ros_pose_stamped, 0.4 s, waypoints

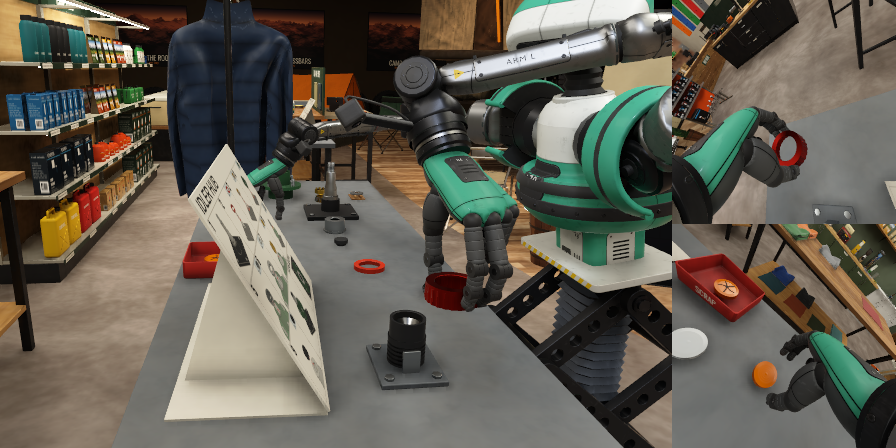R 630 -328 907, -1 0 -100, 99 12 -1, 64, tips 15 7 125, 23 87 126, 6 86 126, -10 40 66, -21 39 59. L 438 434 1033, 1 0 -100, 32 -95 0, 50, tips 15 -14 124, 24 -79 125, 6 -78 125, -10 -43 56, -22 -41 51. Base. Camera 643 950 1249, -14 -95 -27, -99 14 2
right_pose: {position: {x: 0.6303, y: -0.3281, z: 0.9069}, orientation: {x: -0.663, y: -0.749, z: 0.002, w: 0.004}}
right_gripper: {position: 0.0644}
right_thumb: {thumb_x: 0.0151, thumb_y: 0.0069, thumb_z: 0.1245}
right_index: {index_x: 0.0235, index_y: 0.0868, index_z: 0.1257}
right_middle: {middle_x: 0.0063, middle_y: 0.0857, middle_z: 0.1255}
right_ring: {ring_x: -0.0098, ring_y: 0.0404, ring_z: 0.0659}
right_little: {little_x: -0.0211, little_y: 0.0390, little_z: 0.0595}
left_pose: {position: {x: 0.4383, y: 0.4336, z: 1.0326}, orientation: {x: -0.987, y: -0.161, z: -0.003, w: 0.001}}
left_gripper: {position: 0.0495}
left_thumb: {thumb_x: 0.0149, thumb_y: -0.0138, thumb_z: 0.1243}
left_index: {index_x: 0.0241, index_y: -0.0790, index_z: 0.1255}
left_middle: {middle_x: 0.0059, middle_y: -0.0777, middle_z: 0.1253}
left_ring: {ring_x: -0.0104, ring_y: -0.0428, ring_z: 0.0557}
left_little: {little_x: -0.0219, little_y: -0.0415, little_z: 0.0511}
base: {forward: 0.0000, left: 0.0000, turn_left: 0.000}

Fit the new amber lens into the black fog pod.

right_pose: {position: {x: 0.6303, y: -0.3206, z: 0.8723}, orientation: {x: -0.662, y: -0.749, z: 0.002, w: 0.004}}
right_gripper: {position: 0.0566}
right_thumb: {thumb_x: 0.0151, thumb_y: 0.0104, thumb_z: 0.1245}
right_index: {index_x: 0.0235, index_y: 0.0828, index_z: 0.1257}
right_middle: {middle_x: 0.0063, middle_y: 0.0836, middle_z: 0.1245}
right_ring: {ring_x: -0.0099, ring_y: 0.0404, ring_z: 0.0652}
right_little: {little_x: -0.0208, little_y: 0.0390, little_z: 0.0595}
left_pose: {position: {x: 0.4384, y: 0.4338, z: 1.0324}, orientation: {x: -0.987, y: -0.161, z: -0.003, w: 0.001}}
left_gripper: {position: 0.0343}
left_thumb: {thumb_x: 0.0184, thumb_y: -0.0498, thumb_z: 0.1143}
left_index: {index_x: 0.0217, index_y: -0.0581, index_z: 0.1214}
left_middle: {middle_x: 0.0063, middle_y: -0.0607, middle_z: 0.1203}
left_ring: {ring_x: -0.0106, ring_y: -0.0431, ring_z: 0.0553}
left_little: {little_x: -0.0213, little_y: -0.0410, little_z: 0.0516}
